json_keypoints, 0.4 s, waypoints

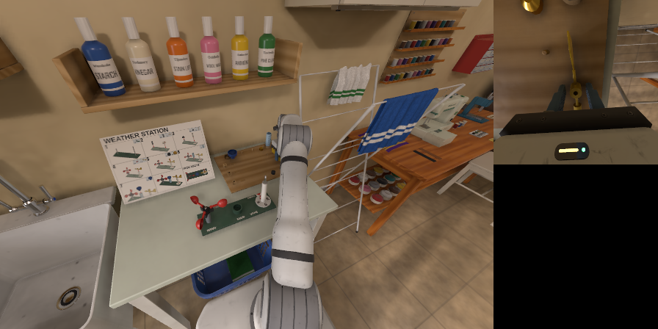R 684 -350 27, 0 0 -100, 8 -100 0, 39. Base. Camera 3 120 660, 71 -27 -65, -36 -93 0
{"arm": {"points": [684.8, -350.0, 147.4, 682.0, -320.6, 27.4, 686.9, -379.1, 27.3]}, "base": [0.0, 0.0, 0.000]}

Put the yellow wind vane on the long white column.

{"arm": {"points": [684.7, -349.9, 147.3, 683.6, -339.8, 27.4, 685.2, -359.8, 27.3]}, "base": [0.1, 0.0, 0.000]}
